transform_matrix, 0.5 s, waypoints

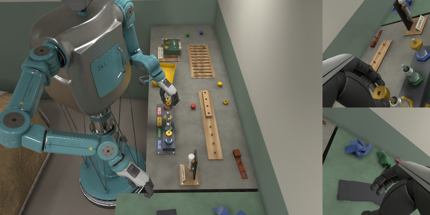R 509 -360 202, 0 0 -100, 100 0 0, 42, tips 15 18 124, 24 75 126, 7 76 125. L 355 134 142, 0 1 -100, -100 0 0, 22, tips 15 -26 124, 25 -63 126, 6 -64 125. Base. Camera 843 -773 1139, -36 61 -71, 87 50 -1
right matrix: 0.003 1.000 -0.003 0.509 1.000 -0.003 0.001 -0.360 0.001 -0.003 -1.000 0.202; gripper: 0.042; thumb: 0.015 0.018 0.124; index: 0.024 0.075 0.126; middle: 0.007 0.076 0.125
left matrix: 0.003 -1.000 0.003 0.355 -1.000 -0.003 0.005 0.134 -0.005 -0.003 -1.000 0.142; gripper: 0.022; thumb: 0.015 -0.026 0.124; index: 0.025 -0.063 0.126; middle: 0.006 -0.064 0.125
base: 0.000 0.000 0.000

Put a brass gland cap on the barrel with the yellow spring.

left matrix: 0.003 -1.000 0.001 0.355 -1.000 -0.003 0.018 0.134 -0.018 -0.001 -1.000 0.116; gripper: 0.007; thumb: 0.016 -0.039 0.121; index: 0.023 -0.056 0.124; middle: 0.006 -0.059 0.123
